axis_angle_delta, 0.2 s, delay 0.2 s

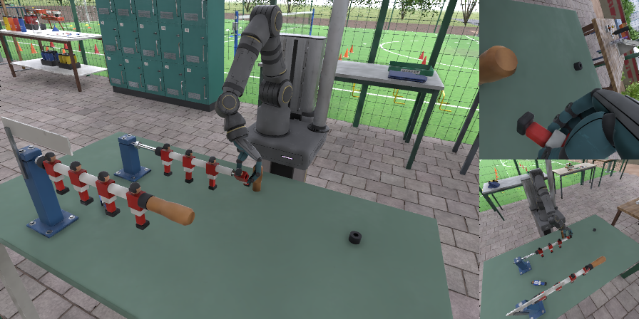R 433 71 103, 35 -7 -93, -10 99 -11, 18, tips 12 21 105, 18 51 105, 3 53 105. Base. Camera 1080 378 560, -78 -40 -48, -47 88 3

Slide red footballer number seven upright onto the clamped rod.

position: 0.1 -1.3 0.1; gripper: 0.3; thumb: 0.0 0.9 -0.2; index: -0.1 -0.6 -0.1; middle: 0.0 -0.5 -0.2
base: 0.0 0.0 0.0
